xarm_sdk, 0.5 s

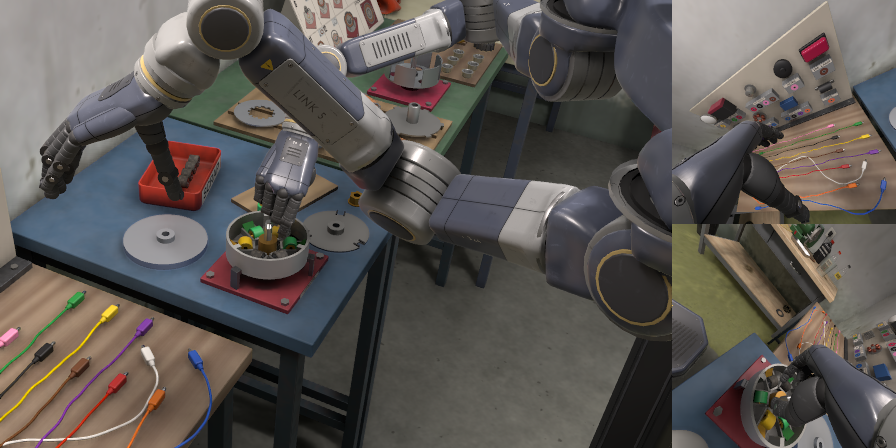R 437 -226 99, 11 -2 -99, 13 99 0, 13, tips 15 27 124, 15 67 125, 6 44 70, -10 40 63, -21 40 57. L 590 66 337, 0 0 -100, -100 0 0, 96, tips 15 12 123, 21 -106 124, 4 -106 125, -13 -107 122, -28 -104 102. Base. Camera 351 742 803, 1 -81 -58, -99 -8 9
right.set_servo_cartesian([437.4, -226.5, 99.1, -179.8, 6.3, 172.5])
right.set_gripper_position(119)
right.move_thumb(15.1, 27.1, 124.0)
right.move_index(15.1, 67.2, 125.5)
right.move_middle(6.2, 43.9, 70.4)
right.move_ring(-9.6, 39.9, 63.2)
right.move_little(-21.3, 39.5, 56.9)
left.set_servo_cartesian([589.9, 66.2, 337.3, 179.8, 0.1, -90.0])
left.set_gripper_position(850)
left.move_thumb(15.1, 12.0, 123.1)
left.move_index(21.1, -105.7, 124.2)
left.move_middle(4.0, -106.2, 125.3)
left.move_ring(-12.5, -106.9, 121.5)
left.move_little(-28.1, -104.4, 102.2)
base.move(0.0, 0.0, 0.0)

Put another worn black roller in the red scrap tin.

right.set_servo_cartesian([442.6, -209.2, 96.2, -180.0, 6.4, 139.7])
right.set_gripper_position(127)
right.move_thumb(15.1, 26.1, 124.0)
right.move_index(14.9, 66.8, 125.4)
right.move_middle(6.3, 43.8, 74.1)
right.move_ring(-9.6, 39.9, 65.2)
right.move_little(-21.2, 39.1, 58.7)
left.set_servo_cartesian([590.1, 66.6, 337.1, 179.9, 0.1, -90.0])
base.move(-0.1, -0.1, 0.0)
